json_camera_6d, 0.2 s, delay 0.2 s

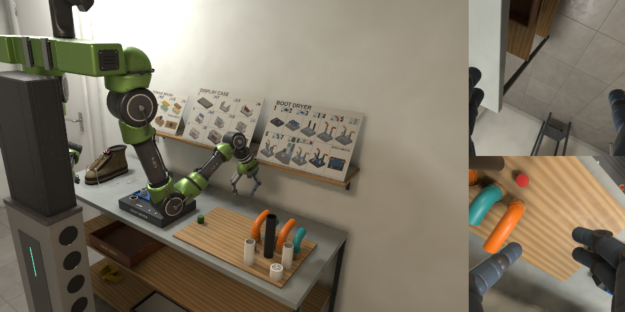R 41 149 1427, -12 92 38, -98 -5 -19, 51, tips 0 -35 145, 12 34 146, -12 34 146. L -835 169 1679, -24 70 67, -36 57 -73, 126, tips 0 75 145, 12 -74 147, -12 -74 147. Base. Camera 1700, 4 -94 -35
{"right": {"position": [0.041, 0.149, 1.427], "rotation": [0.156, 0.398, -0.904, -0.980, -0.049, -0.191], "gripper": 0.051, "thumb": [0.000, -0.035, 0.145], "index": [0.012, 0.034, 0.146], "middle": [-0.012, 0.034, 0.146]}, "left": {"position": [-0.835, 0.169, 1.679], "rotation": [0.900, 0.419, -0.117, -0.363, 0.574, -0.734], "gripper": 0.126, "thumb": [0.000, 0.075, 0.145], "index": [0.012, -0.074, 0.147], "middle": [-0.012, -0.074, 0.147]}, "base": [0.000, 0.000, 0.000]}

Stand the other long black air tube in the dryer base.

{"right": {"position": [0.130, 0.195, 1.367], "rotation": [-0.155, 0.349, -0.924, -0.985, -0.130, 0.116], "gripper": 0.052, "thumb": [0.000, -0.035, 0.145], "index": [0.012, 0.034, 0.147], "middle": [-0.012, 0.034, 0.146]}, "left": {"position": [-0.835, 0.169, 1.679], "rotation": [0.900, 0.420, -0.117, -0.363, 0.574, -0.734], "gripper": 0.126, "thumb": [0.000, 0.075, 0.145], "index": [0.012, -0.074, 0.147], "middle": [-0.012, -0.074, 0.147]}, "base": [0.000, 0.000, 0.000]}
